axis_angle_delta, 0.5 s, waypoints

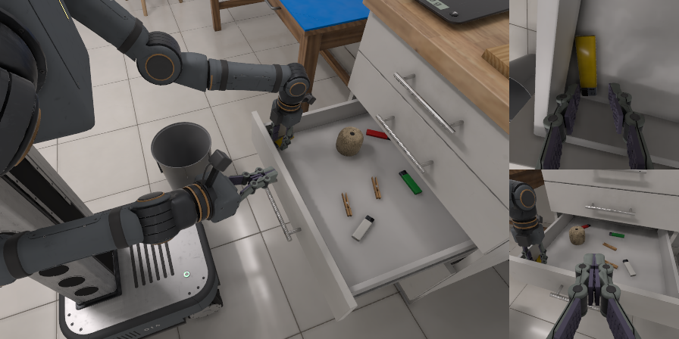R 382 -157 726, 91 26 -31, 28 -96 0, 0. L 531 104 495, -9 4 -99, 29 -95 -7, 36. Camera 240 -480 1235, 20 55 -81, 94 -34 0

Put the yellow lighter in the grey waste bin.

right position: 0.0 0.0 0.0
left position: -0.6 0.3 -2.1; rotation: 0.75 -0.66 0.01 1.0
